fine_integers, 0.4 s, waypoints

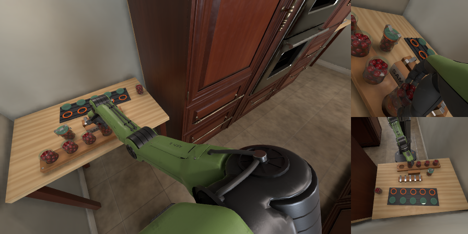R 707 49 106, -1 0 -100, 90 44 -1, 50, tips 15 12 124, 24 77 126, 7 77 126, -10 43 56. Base. Camera 114 -44 698, 52 -36 -77, -57 -82 0
70697,4947,10564,-16519,-26641,90,4961,1519,1244,12437,2374,7666,12552,668,7743,12559,-986,4274,5567,0,0,0

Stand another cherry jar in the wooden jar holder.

70410,4957,10403,-16560,-26640,56,3454,1612,2835,12240,2289,6960,12453,652,6941,12359,-983,4238,5584,3,0,0
